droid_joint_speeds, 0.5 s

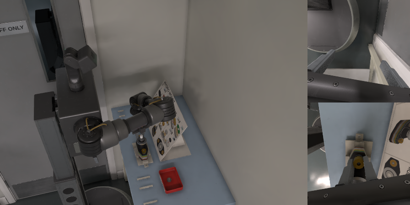R joints 89 -15 -116 104 -65 -7 101, 338 55 942, 0 0 -100, 96 29 0, 23. L joints -38 10 -10 83 0 -39 2, 71 274 588, 9 0 -100, 21 98 2, 110. Torso joints 866. Camera 113 -1164 2381, 18 71 -68, 97 -26 -1

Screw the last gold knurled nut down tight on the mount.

[-0.03, 0.01, 0.03, -0.01, -0.04, -0.01, 0.40, 0.65, 0.00, 0.00, 0.00, 0.00, 0.00, 0.00, 0.00, 0.00, 0.000]
